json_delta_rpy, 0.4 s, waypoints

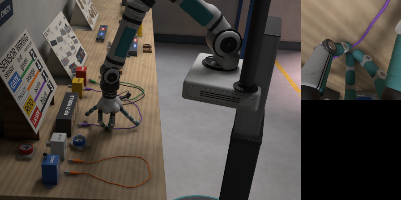R 462 187 15, 1 -6 -100, -6 100 -6, 8, tips 0 -12 147, 111 -36 131, 6 9 146, -8 9 146, -112 -37 129. Base. Camera -67 1551 902, 23 -86 -46, -96 -29 7

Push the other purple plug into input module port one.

{"arm": {"position": {"x": -33.5, "y": -10.1, "z": -5.0}, "rotation": {"roll": -0.9, "pitch": -0.3, "yaw": 0.0}, "grip": 0.00, "thumb": {"thumb_x": 0.0, "thumb_y": 7.9, "thumb_z": 0.1}, "index": {"index_x": 1.4, "index_y": -0.9, "index_z": -1.5}, "middle": {"middle_x": -4.0, "middle_y": -7.0, "middle_z": 3.4}, "ring": {"ring_x": 5.8, "ring_y": -6.2, "ring_z": 3.4}, "little": {"little_x": -0.3, "little_y": 0.7, "little_z": 0.0}}, "base": {"forward": -0.1, "left": 0.1, "turn_left": 0.0}}
